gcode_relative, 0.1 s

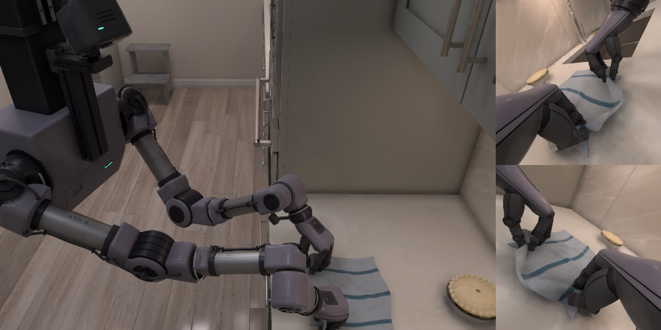R 716 -25 932, -7 17 -98, 74 67 6, 2, tips 15 33 126, 21 50 126, 5 49 126, -11 47 122, -28 49 109. L 657 106 932, 2 -18 -98, -97 24 -6, 2, tips 15 -33 125, 21 -50 126, 5 -49 126, -11 -47 122, -28 -48 109. Base. Camera 795 -672 1788, -32 77 -56, 93 37 -1

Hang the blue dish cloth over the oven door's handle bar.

T1 G91 G1 X-0.4 Y0.2 Z1.9 A0.0 B-0.2 C0.0 S0.0
T1 M100 (thumb) 1.5 13.4 -6.8
T1 M100 (index) -0.5 -6.8 -3.9
T1 M100 (middle) 0.0 -4.4 -1.8
T2 G91 G1 X0.0 Y0.1 Z2.2 A0.0 B-0.2 C0.0 S0.0
T2 M100 (thumb) 1.5 -7.6 -4.8
T2 M100 (index) -0.5 4.4 -2.6
T2 M100 (middle) 0.0 2.5 -0.8
